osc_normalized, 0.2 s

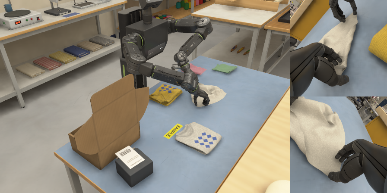R 603 -199 15, 0 0 -100, 57 82 0, 34, tips 13 16 105, 18 63 106, 3 63 105, -11 63 103, -24 65 92. L 453 -71 19, 0 1 -100, -100 9 0, 35, tips 13 -16 105, 18 -63 106, 3 -63 105, -11 -64 102, -23 -65 91. Base. Camera 1176 -1332 882, -56 63 -55, 76 64 -4

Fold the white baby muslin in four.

[0.003, 0.001, -0.022, 0.000, 0.000, 0.000, 0.16, 0.000, 0.000, 0.000, 0.000, 0.000, 0.000, 0.000, 0.000, 0.000, 0.000, 0.000, 0.000, 0.000, 0.000, 0.000, 0.000, 0.000, 0.000, 0.000, 0.000, 0.000, 0.15, 0.000, 0.000, 0.000, 0.000, 0.000, 0.000, 0.000, 0.000, 0.000, 0.000, 0.000, 0.000, 0.000, 0.000, 0.000, 0.000, 0.000, 0.000]
